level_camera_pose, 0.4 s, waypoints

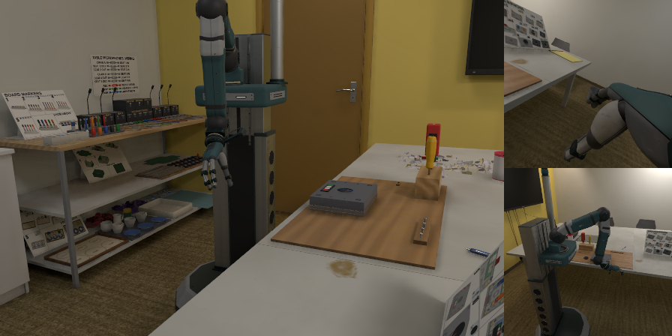R -98 330 1232, 28 91 -32, -43 -17 -88, 92, tips 15 -7 124, 23 100 125, 6 101 125. Base. Camera 416, 0 22 97, 100 1 0
R476583558528591468457483412092t500500500i500500500m500500500 B500500500

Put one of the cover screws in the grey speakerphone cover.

R476583558527591468456482412092 B615512617
